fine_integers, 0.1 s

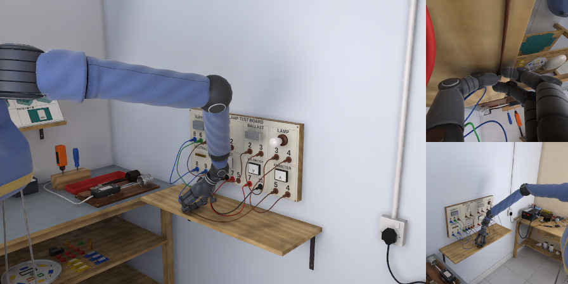R 863 -369 830, 10 60 -80, -85 47 25, 0, tips 0 -10 158, 15 17 159, -15 2 157. Base. Camera -832 -1059 1577, 92 31 -24, 32 -95 -1
86251,-36927,83026,-12581,23426,7120,0,0,-989,15803,1517,1674,15946,-1517,178,15731,0,0,0

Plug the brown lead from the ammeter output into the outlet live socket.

86248,-36960,83321,-12585,23382,7110,58,0,100,15092,1517,364,15433,-1517,-306,15438,1,-2,-2
